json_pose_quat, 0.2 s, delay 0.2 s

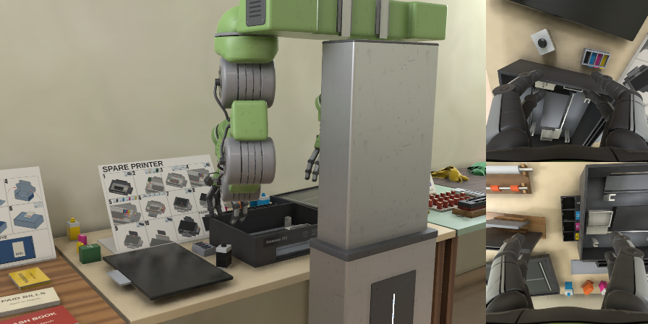R 466 -408 213, 0 0 -100, 0 100 0, 126, tips 18 -74 147, 18 74 147, -18 74 147, -18 -74 147. L 457 12 133, 4 -1 -100, 97 23 4, 72, tips 19 44 146, 18 -44 147, -18 -44 147, -18 44 147. Base. Camera -845 832 567, 82 -55 -17, -56 -83 0
{"right": {"position": [0.466, -0.408, 0.213], "rotation": [0.001, 0.000, -1.000, 0.000], "gripper": 0.126, "thumb": [0.018, -0.074, 0.147], "index": [0.018, 0.074, 0.147], "middle": [-0.018, 0.074, 0.147], "ring": [-0.018, -0.074, 0.147]}, "left": {"position": [0.457, 0.012, 0.133], "rotation": [0.019, 0.620, 0.785, 0.011], "gripper": 0.072, "thumb": [0.019, 0.044, 0.146], "index": [0.018, -0.044, 0.147], "middle": [-0.018, -0.044, 0.147], "ring": [-0.018, 0.044, 0.147]}, "base": [0.000, 0.000, 0.000]}

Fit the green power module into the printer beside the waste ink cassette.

{"right": {"rotation": [0.002, 0.000, -1.000, 0.000]}, "left": {"position": [0.509, 0.095, 0.134], "rotation": [0.045, 0.495, 0.868, 0.026]}}
